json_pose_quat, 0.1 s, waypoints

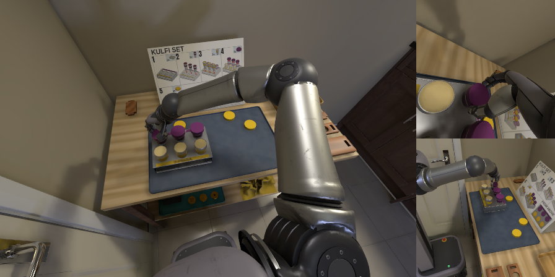R 541 24 912, 0 0 -100, 74 68 0, 52, tips 14 7 105, 20 72 105, 5 72 105, -9 36 47. Base. Head -19 55. Camera 119 -25 1424, 54 -19 -82, -33 -94 0
{"arm": {"position": [0.541, 0.024, 0.912], "rotation": [0.001, 0.403, 0.915, 0.002], "gripper": 0.052, "thumb": [0.014, 0.007, 0.105], "index": [0.020, 0.072, 0.105], "middle": [0.005, 0.072, 0.105], "ring": [-0.009, 0.036, 0.047]}, "base": [0.000, 0.000, 0.000], "head": [-0.340, 0.963]}

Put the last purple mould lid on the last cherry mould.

{"arm": {"position": [0.557, 0.037, 0.934], "rotation": [0.006, 0.402, 0.916, 0.008], "gripper": 0.069, "thumb": [0.014, -0.003, 0.105], "index": [0.020, 0.081, 0.105], "middle": [0.005, 0.082, 0.105], "ring": [-0.009, 0.035, 0.051]}, "head": [-0.338, 0.962]}
